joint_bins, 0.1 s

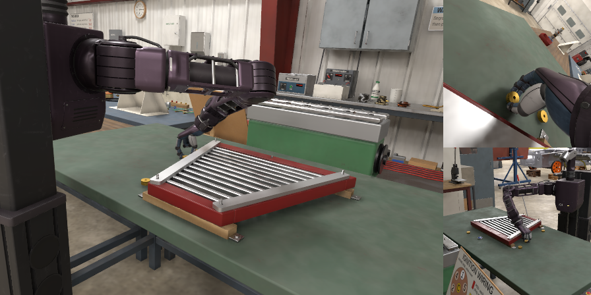R joints 88 51 -111 101 118 -43 -59, 446 -121 19, 0 0 -100, -1 100 0, 19, tips 13 22 104, 20 54 105, 6 53 106, -8 33 52, -17 33 47. Torso joints 653. Base. Camera -447 -582 335, 90 34 -27, 37 -93 7

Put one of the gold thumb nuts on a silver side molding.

139 130 124 132 133 125 131 12 128 128 128 128 128 128 128 128 128 128 128 128 128 128 128 127 128 128 128
